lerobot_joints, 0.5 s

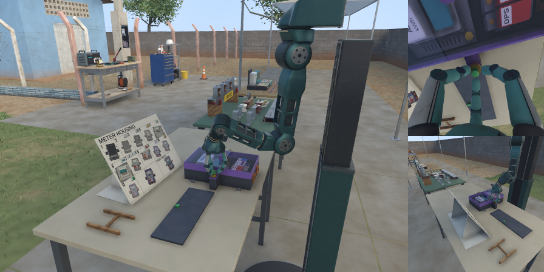R joints -29 -4 121 -39 -101 -120, 358 77 94, -1 0 -100, -71 70 0, 24, tips 0 -21 152, 18 10 152, -17 10 152. Torso joints 795. Base. Camera 7 1110 646, 34 -88 -34, -93 -36 0
{"j1.pos": -29.3, "j2.pos": -3.7, "j3.pos": 120.7, "j4.pos": -39.0, "j5.pos": -101.2, "j6.pos": -119.7, "grip.pos": 16, "thumb_x.pos": 0.0, "thumb_y.pos": -20.6, "thumb_z.pos": 151.9, "index_x.pos": 17.6, "index_y.pos": 10.2, "index_z.pos": 151.9, "middle_x.pos": -17.3, "middle_y.pos": 10.0, "middle_z.pos": 152.0, "t1.pos": 795.4, "forward.pos": 0.0, "left.pos": 0.0, "turn_left.pos": 0.0}

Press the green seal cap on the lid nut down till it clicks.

{"j1.pos": -29.3, "j2.pos": -3.1, "j3.pos": 122.3, "j4.pos": -39.3, "j5.pos": -102.9, "j6.pos": -121.1, "grip.pos": 16, "thumb_x.pos": 0.0, "thumb_y.pos": -18.9, "thumb_z.pos": 152.7, "index_x.pos": 15.7, "index_y.pos": 9.2, "index_z.pos": 152.8, "middle_x.pos": -15.6, "middle_y.pos": 9.1, "middle_z.pos": 152.7, "t1.pos": 795.4, "forward.pos": 0.0, "left.pos": 0.0, "turn_left.pos": 0.0}
